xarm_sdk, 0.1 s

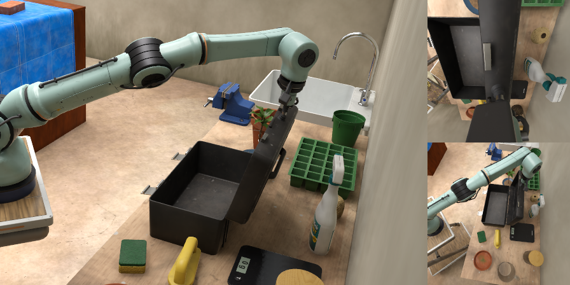R 972 -280 324, 3 11 -99, 88 -48 -3, 0. Camera 225 -1279 841, 43 79 -45, 90 -42 11
arm.set_servo_cartesian([971.6, -280.3, 323.7, -178.5, -6.2, 61.1])
arm.set_gripper_position(0)

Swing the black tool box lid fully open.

arm.set_servo_cartesian([973.8, -281.8, 322.0, -178.9, -6.4, 60.5])
arm.set_gripper_position(850)
